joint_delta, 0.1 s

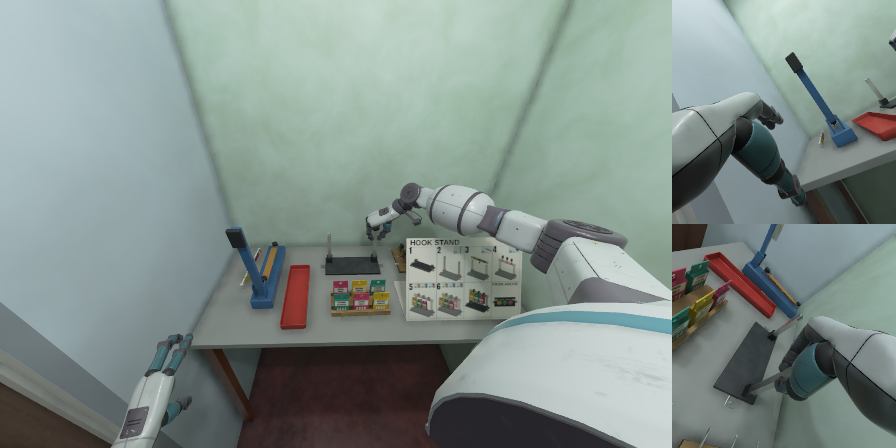R joints 45 74 -41 76 109 -53 -72, 662 -642 164, 22 -12 -97, 60 80 4, 3, tips 21 39 153, 24 70 155, 9 56 78. L joints -5 29 -17 127 1 -17 21, 538 100 148, 70 -32 -64, -58 27 -77, 119, tips 21 14 152, 30 -130 154, 6 -130 154. Torso joints 560. Base. Head -35 33. Camera 112 -51 741, 69 -48 -54, -57 -82 0

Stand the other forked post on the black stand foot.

R498487509467527482473497t501510497i501491497m500500501 L500500500500500501500500t500500500i500500500m500500500 B500500500
